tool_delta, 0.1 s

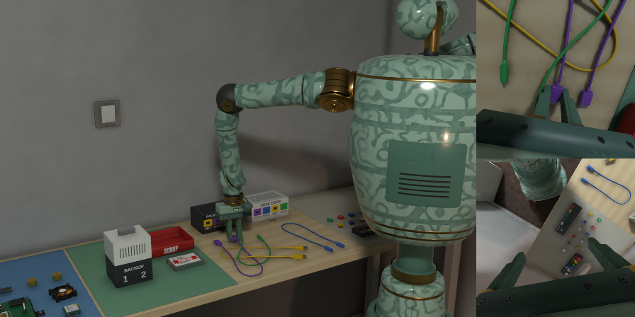R 531 447 1806, 0 100 0, -96 0 27, 110. L -22 790 1762, 1 100 0, -93 1 -36, 18. Base. Camera 812, 0 28 96, 100 1 0

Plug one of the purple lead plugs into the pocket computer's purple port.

R500499500500500500500 L476504470500498493482 B500500500
